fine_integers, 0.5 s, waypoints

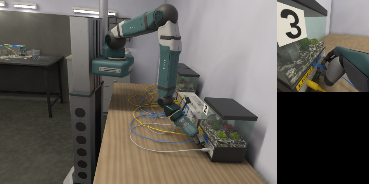R 518 -323 33, 65 9 -76, 21 -97 7, 4, tips 19 33 108, 18 58 112, 6 46 62. Base. Camera 283 -1005 491, -7 93 -35, 99 11 8
51820,-32323,3341,-29166,-3505,-10918,423,1890,3264,10779,1831,5818,11154,626,4557,6222,0,0,0

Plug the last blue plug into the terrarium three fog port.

51166,-32362,3972,-29194,-3434,-10918,1274,1771,2812,10656,1720,6697,10798,627,4289,7092,-6,0,-3
